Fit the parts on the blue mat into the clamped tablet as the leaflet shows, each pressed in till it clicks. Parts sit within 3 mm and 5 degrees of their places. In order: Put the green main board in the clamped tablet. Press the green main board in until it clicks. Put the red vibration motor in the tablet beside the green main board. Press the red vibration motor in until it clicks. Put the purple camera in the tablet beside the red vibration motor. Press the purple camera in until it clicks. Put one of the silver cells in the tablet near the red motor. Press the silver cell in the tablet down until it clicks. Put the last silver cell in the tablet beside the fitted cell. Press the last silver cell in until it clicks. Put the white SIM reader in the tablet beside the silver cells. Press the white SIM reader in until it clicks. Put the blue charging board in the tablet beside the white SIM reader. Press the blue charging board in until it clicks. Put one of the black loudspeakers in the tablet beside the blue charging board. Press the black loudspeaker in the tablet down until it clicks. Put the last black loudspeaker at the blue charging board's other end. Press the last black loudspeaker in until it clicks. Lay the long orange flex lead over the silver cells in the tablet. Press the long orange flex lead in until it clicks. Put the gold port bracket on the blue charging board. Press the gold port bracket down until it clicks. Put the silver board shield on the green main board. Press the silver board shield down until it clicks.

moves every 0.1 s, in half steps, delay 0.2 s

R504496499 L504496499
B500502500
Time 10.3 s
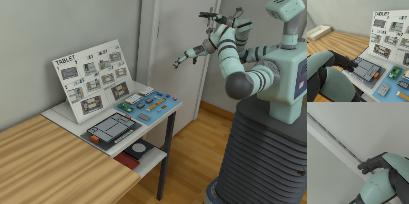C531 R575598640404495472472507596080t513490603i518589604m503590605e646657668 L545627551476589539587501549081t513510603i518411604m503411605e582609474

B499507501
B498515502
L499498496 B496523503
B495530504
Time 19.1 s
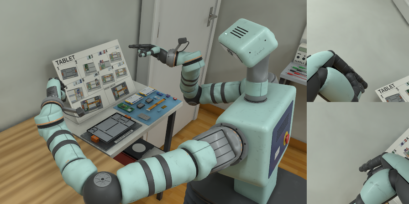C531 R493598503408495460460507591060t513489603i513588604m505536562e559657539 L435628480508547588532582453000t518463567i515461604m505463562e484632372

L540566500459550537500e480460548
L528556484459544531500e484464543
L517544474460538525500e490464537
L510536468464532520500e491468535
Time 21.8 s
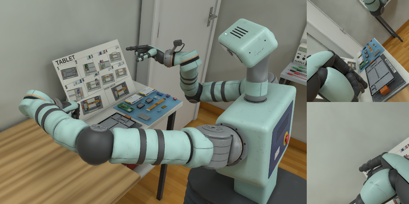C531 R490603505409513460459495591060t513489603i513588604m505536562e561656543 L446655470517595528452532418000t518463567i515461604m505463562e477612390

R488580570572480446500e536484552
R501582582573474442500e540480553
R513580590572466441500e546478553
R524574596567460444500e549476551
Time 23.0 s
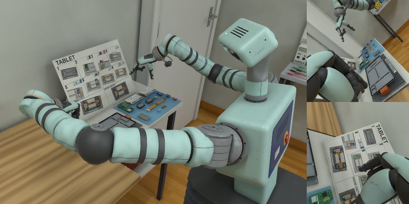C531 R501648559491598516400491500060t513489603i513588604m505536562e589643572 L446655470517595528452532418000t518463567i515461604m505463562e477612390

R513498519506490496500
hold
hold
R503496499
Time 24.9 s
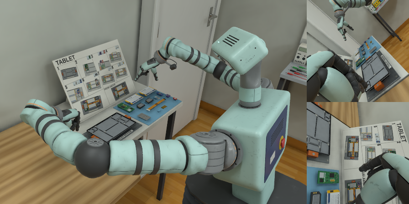C531 R505659568497597524402501483060t513489603i513588604m505536562e595643578 L446665470518595527453532418000t518463567i515461604m505463562e476622389

R504536499e496532518 L505536497e489558496
R503534499e494532517 L503534499e488556498
R503532499e494532517 L503532499e489558496
R504526499501500503500e496526518 L504526499e489558494
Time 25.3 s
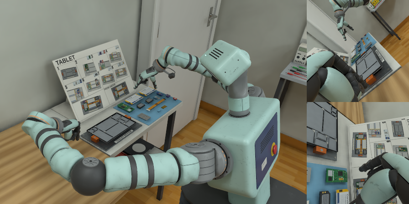C531 R506669568497597524402501483060t513489603i513588604m505536562e596649582 L446675470517595527453532418000t518463567i515461604m505463562e474635387

R505510497e495518515 L505512497501500503500e491550495
R505494497e496502507 L505494497e494530498
R505490497 L505490497
hold
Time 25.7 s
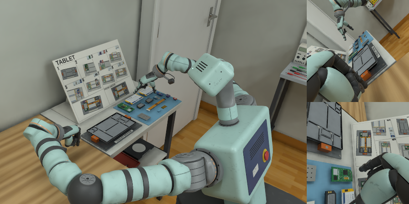C531 R506674567496597524402500483060t513489603i513588604m505536562e595655586 L446680470516595528453532418000t518463567i515461604m505463562e472647384

hold
hold
R488512505498490499500t500503501i500497501
R475520505498478499500t500508501i500492498
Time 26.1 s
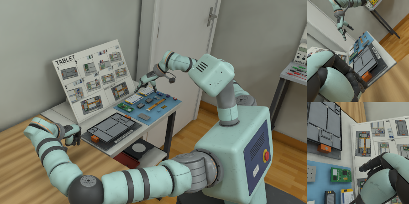C531 R506673567496597524402500483060t513489603i513588604m505536562e596653586 L446679470516595528452532418000t518463567i515461604m505463562e472647384

R469524505496472499500t500511497i500488493
R467528506495468496500t500511492i500488488
R467530506497468497500t500511487i500490488
R467530506496470499500t500510489i500497494
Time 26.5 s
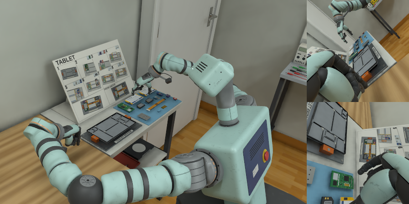C531 R500678568494598521406501466044t513499603i513575601m505536562e592658586 L446679470516595528452532418000t518463567i515461604m505463562e472647384

R468530507496470499500t500505493i500497497
R468530508496468499500t500504497i500498499
R468530507496468499500t500502500i500497499
R471532505497468497500t501514498i502487496m500500498
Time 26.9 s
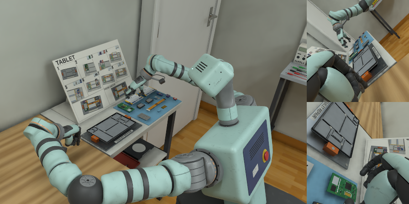C531 R492685569491598516417502444030t513510591i513569592m505536562e584664583 L446679470516595528452532418000t518463567i515461604m505463562e472647384

R473534506497470497500t500501500i500499500m500501500
R475534505496470499500m500500501
R484532503498476499500m500500501
R493524502500484500500
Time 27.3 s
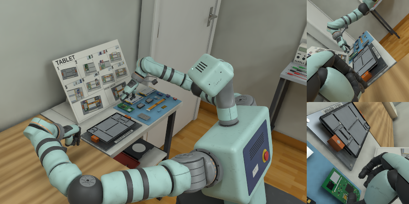C531 R485693571490599510433501426020t513516591i514562590m505537562e574668578 L446679470516595528452532418000t518463567i515461604m505463562e472647384

R500512500500492500500i500501500
hold
hold
hold
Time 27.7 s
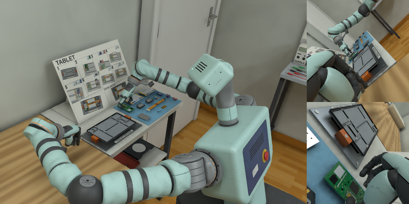C531 R483698571490599508441500419026t513512591i513566591m505537562e569670575 L446679470516595528452532418000t518463567i515461604m505463562e472647384

R502506501
R504512501
R504512499
R504510499
hold
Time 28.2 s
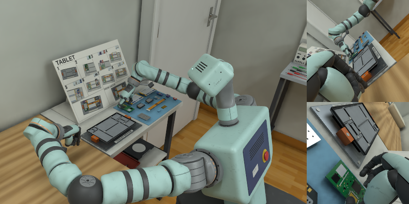C531 R483700571490599508441501419027t513512591i513566591m505537562e569671574 L446680470516595528452532418000t518463567i515461604m505463562e472647384

hold
hold
Rt501505500i501495500
hold
Ri500495500
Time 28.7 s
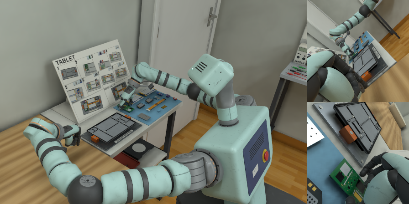C531 R483702571490599508441501419027t513512591i513566591m505537562e569672574 L446679470516595528452532418000t518463567i515461604m505463562e472647384

Rt499500500i500499500
Rt499500499i500498499m500500499
Rt500502499i501496499m500500497
hold
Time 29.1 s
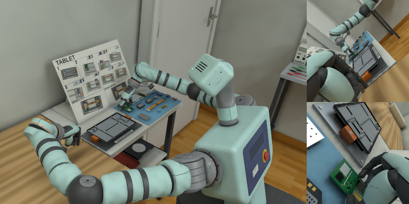C531 R483701571490599508441500419022t514515591i514563592m505537562e569671574 L446679470516595528452532418000t518463567i515461604m505463562e472647384

Rt501505499i501495499m500500497
Rm500500497
Ri500494499
Rm500500497
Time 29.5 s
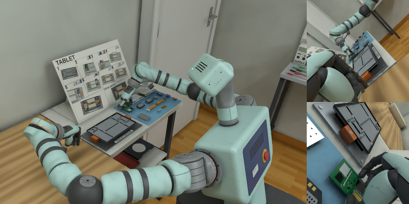C531 R483701571490599508441500419022t514515591i514562591m505537559e569671574 L446680470516595528452532418000t518463567i515461604m505463562e472647384

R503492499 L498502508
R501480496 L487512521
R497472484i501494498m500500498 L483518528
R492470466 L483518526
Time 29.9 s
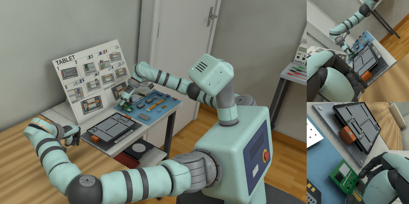C531 R483700571490599508441500419022t514515591i514562592m505537556e569671574 L445680471517595528452532418000t518463567i515461604m505463562e472648384

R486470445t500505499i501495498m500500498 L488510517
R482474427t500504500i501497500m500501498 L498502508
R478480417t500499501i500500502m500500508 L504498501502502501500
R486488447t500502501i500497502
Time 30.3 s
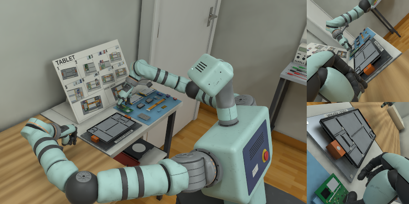C531 R480695562490599508441501419014t514520590i515556590m505537554e567669574 L442684476517595528452532418000t518463567i515461604m505463562e469651391

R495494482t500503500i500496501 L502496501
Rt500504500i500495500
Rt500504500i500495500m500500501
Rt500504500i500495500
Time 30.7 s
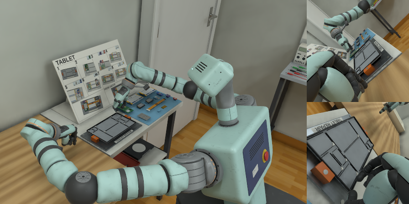C531 R477693552490599508441501419009t514522591i515553592m505537562e563668571 L442684476517594528452533419000t518463567i515461604m505463562e469652391

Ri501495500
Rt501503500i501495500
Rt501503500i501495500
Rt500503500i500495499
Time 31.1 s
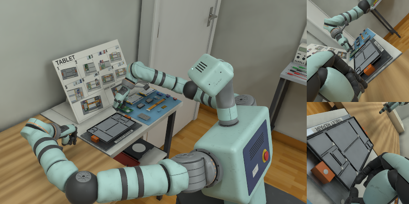C531 R477693552490599508441501419002t514527591i515547592m505536562e563668571 L442684476517594528452533419000t518463567i515461604m505463562e469652391

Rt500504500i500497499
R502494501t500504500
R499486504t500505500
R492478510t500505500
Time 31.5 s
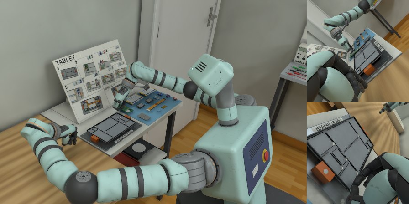C531 R477693553490599508441501419000t515530591i516543591m505536562e563668571 L442684476517594528452533419000t518463567i515461604m505463562e469652391

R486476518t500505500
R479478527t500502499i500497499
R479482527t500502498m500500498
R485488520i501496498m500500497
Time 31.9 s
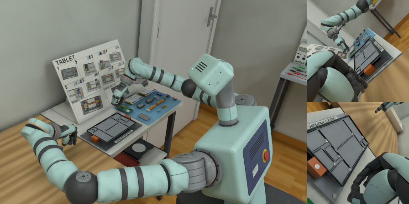C531 R474689556490599508441500419000t515534592i516543592m505536562e561665570 L442684476517594528452533419000t518463567i515461604m505463562e469652391

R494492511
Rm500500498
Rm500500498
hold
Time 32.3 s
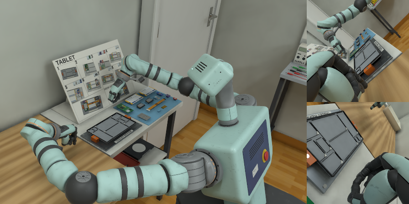C531 R471687559490599508441500419000t514533591i516542592m505536559e557662567 L441684476517594528452533419000t518463567i515461604m505463562e469652391

R506498502t500502499i500499499
R515502511500502500500t500496500i499505500m500500501
R527506519t499486501i498517501m500500502
R537512529500504500500t498482500i497523500m500500504
R542520533500506500500t499483501i497519500m500500504
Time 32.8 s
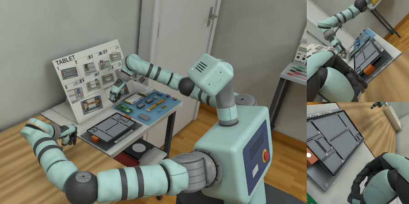C531 R472688560490599508441501420000t514533591i516543591m505536558e558662568 L441684476517594528452533419000t518463567i515461604m505463562e469652391

R539526527499506502500t500489500
R531528521499504502500t500495499
R520526515500502500500
R510522508
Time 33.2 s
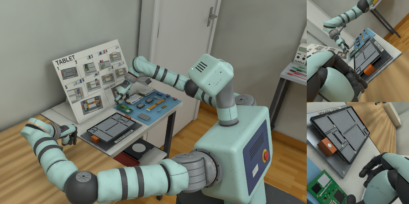C531 R480694568490599509437500422025t513513592i513566592m505536562e568669574 L442684476517594528452533419000t518463567i515461604m505463562e469652391

R506510502
hold
R503498499500502500500
hold
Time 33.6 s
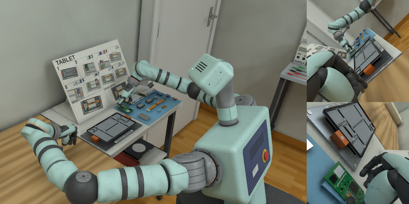C531 R482698569490599509437500422026t513512590i513567592m505536563e569670575 L442684476517594528452533419000t518463567i515461604m505463562e469652391

R503496499
R503498499
R503506499
R503514499
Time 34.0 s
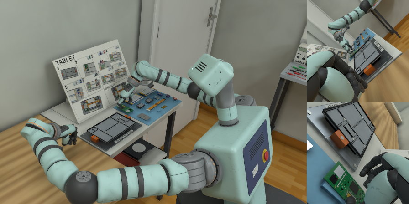C531 R482698569490599509436500423026t513512590i513567592m505536563e569671575 L442684476517594528452533419000t518463567i515461604m505463562e469652391

R503514499
R503510499
R504504499
hold
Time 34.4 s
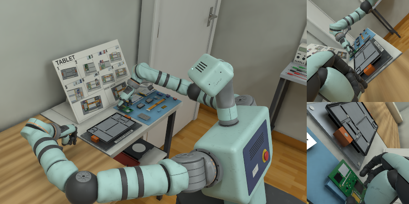C531 R482701569490599509436500423026t513512590i513567592m505536563e570672574 L442684476517594528452533419000t518463567i515461604m505463562e469652391

hold
Rt500502500i500497500
Rt501504500i501495500
Ri501495500
Rt501503500i501495500
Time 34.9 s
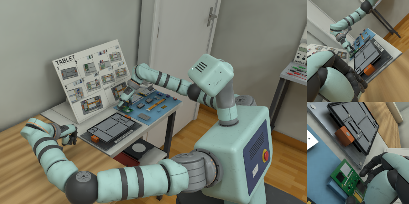C531 R482702569490599509436500423025t513513590i513565592m505536563e570673574 L442684476517594528452533419000t518463567i515461604m505463562e469652391

Rt500499500i500499499
Rt499501500i500497499m500500498
Rt499502499i500497498m500500497
Rt500504499i501496499
Ri501495499m500500497
Rt501504499m500500497
Rt500504499
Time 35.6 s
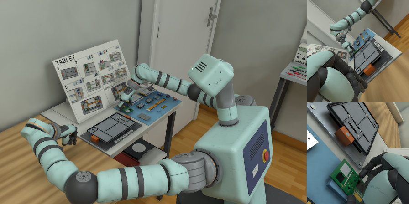C531 R482702569490599509436500423022t513515591i514562591m505536560e570673574 L442684476517594528452533419000t518463567i515461604m505463562e469652391

R503496499m500500497
R501486496
R501474492 L503496499
R495468477500498500500m500500498
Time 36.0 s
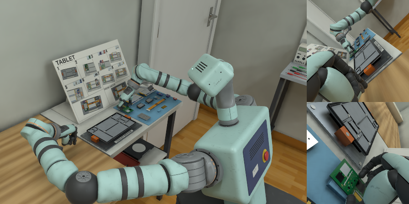C531 R482702569490599509436500423022t514515591i514562592m505537557e570673574 L442684476517594528452533419000t518463567i515461604m505463562e469652391

R490468459
R484474438500498500500
R478478424m500501499
R475480414500498500500
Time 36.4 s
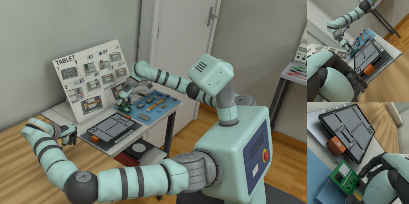C531 R481696564490599509437501422022t514515591i514562592m505537554e568670574 L442684476517594528452533419000t518463567i515461604m505463562e469651391

R474484405500496500500
R473488403499496502500
R473492403499496502500
R474496405
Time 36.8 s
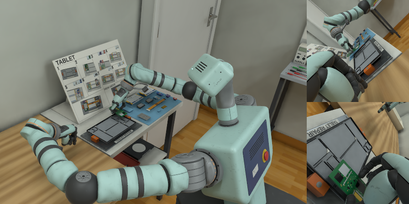C531 R475693545490599509439501421022t514515591i514562592m505538553e561669569 L441684476517594528452533419000t518463567i515461604m505463562e469651391

R476498410498498499500
R478500419498496499500
R481502429
R485506443499498502500
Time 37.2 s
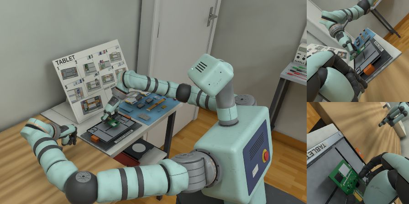C531 R468692524490599508440501420022t514515591i514562592m505538553e552668560 L441684476517594528452533419000t518463567i515461604m505463562e469651391

R489508455
R493510468
R497510482
R501506492
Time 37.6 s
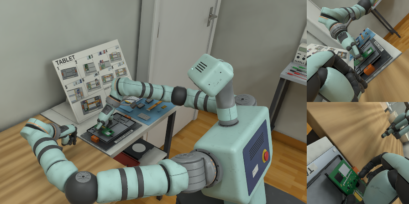C531 R464694510490599508442501419022t514515591i514562592m505538553e546668553 L441684476517594528452533419000t518463567i515461604m505463562e469651391

R503500497
hold
hold
hold
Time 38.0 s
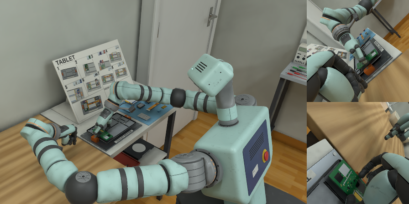C531 R463696508490599508442500419022t514515591i514562592m505538553e545669551 L441684476517594528452533419000t518463567i515461604m505463562e469651391

hold
hold
R503496503
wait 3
R504502499497500497500
R504506499494500494500
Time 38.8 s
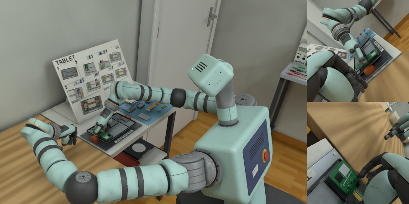C531 R463696508490599508442500419022t514515591i514562592m505538553e545669551 L441684476517594528452533419000t518463567i515461604m505463562e469651391

R502506501494500494500
R501506503493502496500
hold
hold
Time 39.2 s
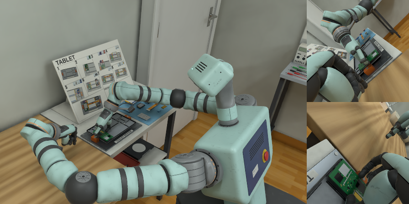C531 R463698508494600504442500419022t514515591i514562592m505538553e545670551 L441684476517594528452533419000t518463567i515461604m505463562e469651391

hold
Rt500502499i500497499
R504498499t500500499i500499500 L504496501
R504494499t500499500i500501500 L510498509
R504490501t500498500i500502500 L519498521
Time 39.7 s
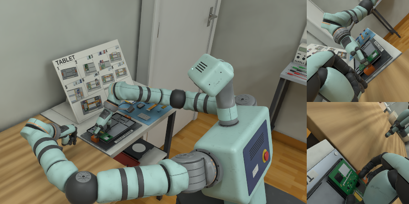C531 R463698508494600502441498419022t514515591i514562591m505538553e545670550 L441684476517594528452533419000t518463567i515461604m505463562e469652391

R511480510500504500500t500497500i500503500 L524498531
R524470524498510499500i500503500m500499503 L528498538
R541470543494520498500m500500505 L533500542
R556476560492528499500t499500500i499501500m500500505 L535500543
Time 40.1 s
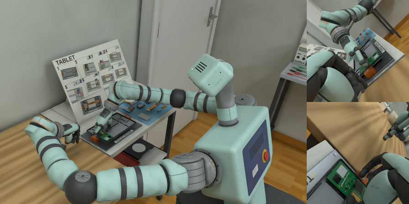C531 R464696509495600502440499420025t514513591i514564591m505538553e546670552 L444685480517594528452533419000t518463567i515461604m505463562e468652393

R564482569492532499500m500500505 L534500545
R566488570490534497500m500499504 L532502544
R564490569490534497500 L531504541
R564492569490536497500m500500502 L531506541
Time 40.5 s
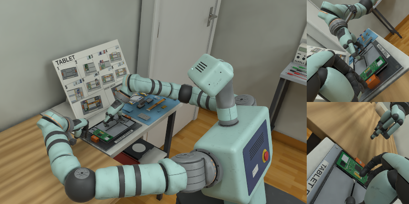C531 R477691523495600498424495436026t513512591i513566591m505537560e561670569 L452685491517594528452533419000t518463567i515461604m505463562e466654398

R565494572490536497500 L533506542
R565494572492534498500 L531508541
R566496570492534498500 L528510536
R566496570490534499500 L524510531
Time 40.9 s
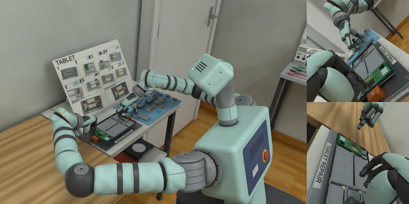C531 R488690536495600493410492456026t513512591i513566591m505536562e575670578 L457687499517594528452533419000t518463567i515461604m505463562e465655403

R566498570490534499500 L518512523
R564498569492534498500 L513516513
R564498569492534498500 L507520504
R564500569492534498500 L502520501
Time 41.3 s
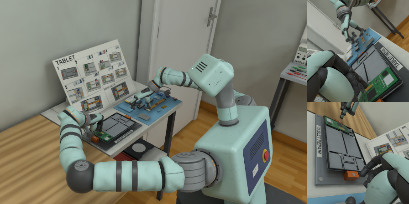C531 R503690552493599487402491482026t513512591i513566591m505537562e596668585 L462690507517594528452533419000t518463567i515461604m505463562e465658408

R564500569492534498500 L501518498
R564500569490534497500 L503516499
R564502569490534497500 L503514499
R564504569492534498500 L501520498
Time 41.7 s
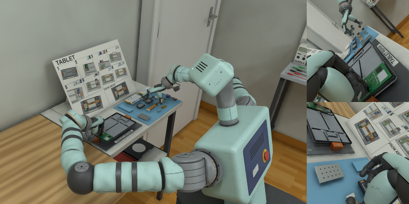C531 R516690568490598483401492509026t513512591i513566591m505537562e616662587 L462695507517594528452533419000t518463567i515461604m505463562e465660408

R562506568492534498500 L501524498i500498501
R561508570492534498500 L501528498i500499500
R561510570492534499500 L502528501i500499500
R559510565492534498500 L502526501496500501500i500499500
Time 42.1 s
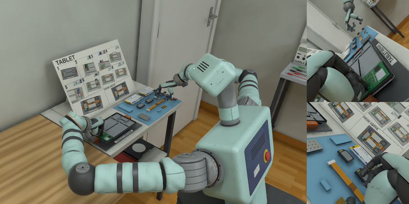C531 R531691583487597479406494535026t513512591i513566591m505537562e632651583 L462696507517594529452534419000t518463567i515461604m505463562e465661408

R552510559492530498500 L502510501
R543512550494524498500 L501492498
R533512536496518499500 L498472493
R525510521498512499500 L495456488i500501500
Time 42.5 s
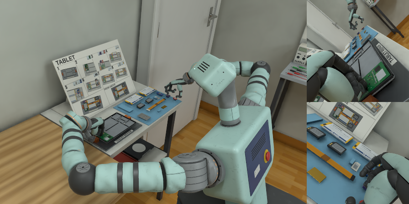C531 R543694597482596477418498557026t513512591i513566591m505537562e641637578 L462696507517594528452533419000t518463567i514460604m505463562e465661409

R517504507500506500500 L500466487i500502500
hold
Li500501500
Li500499500
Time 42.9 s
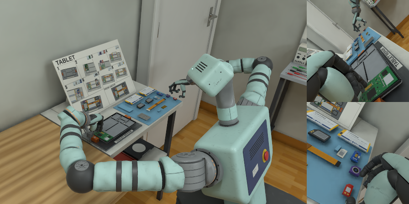C531 R548697603480595477424500565026t513512591i513566591m505537562e641632575 L461690506516595528452532419000t518463567i514460605m505463562e465657407

hold
L501496498
R504496495 Li500501500
hold
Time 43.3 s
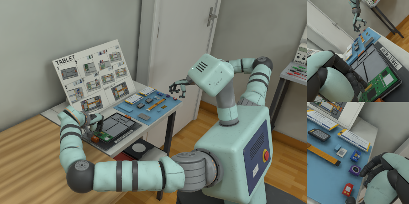C531 R548698603480595477424500565026t513512591i513566591m505537562e641632575 L461690506517595528452532419000t518463567i515461604m505463562e465657407

Li500501500
R501498496 Li500499500
hold
R503496497
